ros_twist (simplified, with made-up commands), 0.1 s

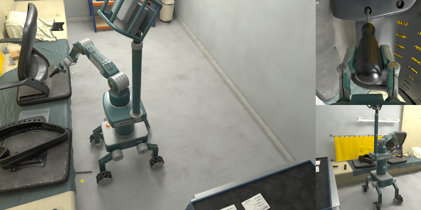R 457 -554 336, 80 -1 -60, 60 -1 80, 31. Base. Camera 192 1013 1569, -28 -59 -75, -94 33 9

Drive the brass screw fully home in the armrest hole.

twist: {linear: {x: -0.002, y: -0.007, z: -0.005}, angular: {x: 0.10, y: -0.01, z: -0.04}}
gripper: {position: 0.000}
cmd_vel: {linear: {x: 0.000, y: 0.000}, angular: {z: 0.00}}
